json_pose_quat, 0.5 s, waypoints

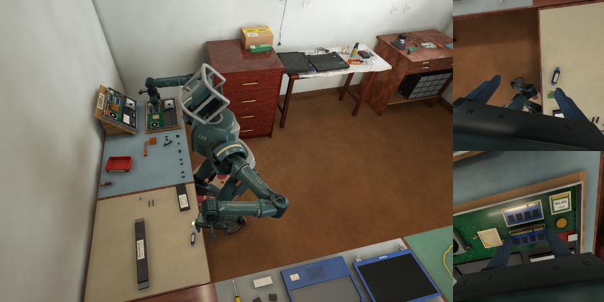R 200 -637 35, 0 0 -100, -27 -96 0, 67. L 265 459 142, -1 0 -100, 83 -56 -1, 110. Base. Camera 434 920 1228, -31 -59 -75, -88 47 0
{"right": {"position": [0.200, -0.637, 0.035], "rotation": [0.000, -0.991, 0.136, -0.002], "gripper": 0.067}, "left": {"position": [0.265, 0.459, 0.142], "rotation": [0.001, -0.884, -0.468, 0.005], "gripper": 0.110}, "base": [0.000, 0.000, 0.000]}

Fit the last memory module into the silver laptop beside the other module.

{"right": {"position": [0.200, -0.638, 0.031], "gripper": 0.073}}
